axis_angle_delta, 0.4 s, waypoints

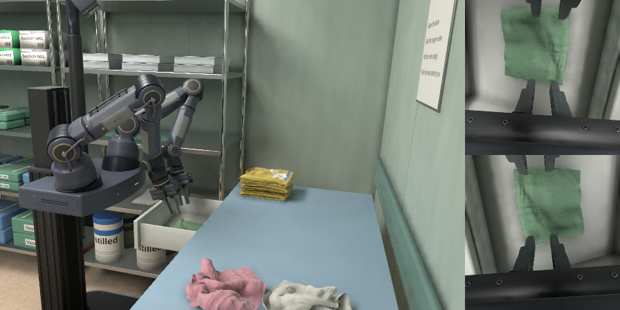R 342 64 810, 33 16 -93, 94 1 33, 22. L 342 170 810, 33 -17 -93, -94 0 -33, 22. Base. Camera 939 -1290 1409, -25 94 -24, 96 26 3

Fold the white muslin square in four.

right position: 0.0 0.0 0.1; rotation: 0.46 -0.89 -0.01 0.4
left position: 0.1 0.0 0.2; rotation: -0.47 -0.89 0.01 0.5; gripper: 2.2
